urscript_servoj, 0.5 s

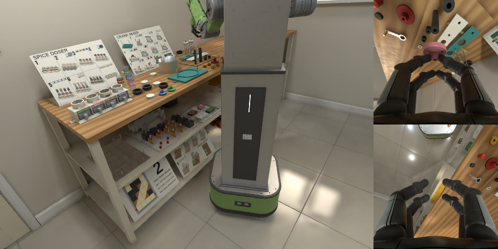R joints -21 -3 79 41 106 164 37, 499 -36 1086, 0 0 -100, 1 100 0, 27, tips 18 -21 147, 18 22 147, -18 21 147, -18 -22 146. L joints 29 -27 67 82 54 -118 -75, 497 364 1056, 49 0 -87, 0 100 0, 9, tips 19 11 147, 18 -15 147, -18 -7 144, -18 8 144. Torso joints 811. Base. Camera -1138 34 1333, 81 25 -53, 24 -97 -9
servoj([-0.3612, -0.0449, 1.3826, 0.7217, 1.8512, 2.8546, 0.6496]) # right
rq_move(201) # right
set_thumb([0.018, -0.021, 0.147]) # right
set_index([0.018, 0.022, 0.147]) # right
set_middle([-0.018, 0.021, 0.147]) # right
set_ring([-0.018, -0.022, 0.146]) # right
servoj([0.5084, -0.4630, 1.1739, 1.4226, 0.9380, -2.0602, -1.3004]) # left
rq_move(236) # left
set_thumb([0.019, 0.011, 0.147]) # left
set_index([0.018, -0.015, 0.147]) # left
set_middle([-0.018, -0.007, 0.144]) # left
set_ring([-0.018, 0.008, 0.144]) # left
set_torso([0.811])
set_base([0.000, 0.000, 0.0000])

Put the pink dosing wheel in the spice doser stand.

servoj([-0.3739, -0.0729, 1.4143, 0.7255, 1.8381, 2.8643, 0.6514]) # right
rq_move(200) # right
servoj([0.5251, -0.4798, 1.1846, 1.4356, 0.9542, -2.0740, -1.3041]) # left
rq_move(255) # left
set_thumb([0.019, 0.008, 0.146]) # left
set_index([0.018, -0.011, 0.146]) # left
set_middle([-0.018, -0.012, 0.146]) # left
set_ring([-0.018, 0.012, 0.146]) # left
set_base([-0.022, 0.015, 0.0811])
